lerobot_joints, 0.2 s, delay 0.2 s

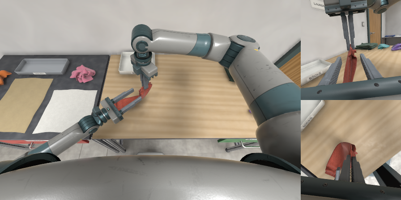R joints 76 13 -82 108 78 -98 144, 502 29 996, 0 0 -100, -78 -63 1, 5. L joints -4 45 -39 126 -154 0 -174, 464 80 968, 63 -78 0, -78 -63 4, 59. Torso joints 801. Base. Head 0 60. Camera 121 2 1509, 50 0 -87, 0 -100 0
{"right_j1.pos": 75.8, "right_j2.pos": 13.4, "right_j3.pos": -82.5, "right_j4.pos": 107.7, "right_j5.pos": 78.1, "right_j6.pos": -98.1, "right_j7.pos": 143.8, "right_grip.pos": 4, "left_j1.pos": -3.9, "left_j2.pos": 45.3, "left_j3.pos": -39.3, "left_j4.pos": 125.5, "left_j5.pos": -154.1, "left_j6.pos": 0.1, "left_j7.pos": -173.7, "left_grip.pos": 46, "t1.pos": 801.0, "forward.pos": 0.0, "left.pos": 0.0, "turn_left.pos": 0.0, "pan.pos": 0.1, "tilt.pos": 59.9}

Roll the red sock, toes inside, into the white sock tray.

{"right_j1.pos": 75.6, "right_j2.pos": 11.3, "right_j3.pos": -82.7, "right_j4.pos": 107.1, "right_j5.pos": 77.8, "right_j6.pos": -98.3, "right_j7.pos": 145.2, "right_grip.pos": 0, "left_j1.pos": -3.9, "left_j2.pos": 45.3, "left_j3.pos": -39.3, "left_j4.pos": 125.5, "left_j5.pos": -154.1, "left_j6.pos": 0.0, "left_j7.pos": -173.7, "left_grip.pos": 46, "t1.pos": 801.0, "forward.pos": 0.1, "left.pos": -0.1, "turn_left.pos": 0.0, "pan.pos": 0.1, "tilt.pos": 59.8}
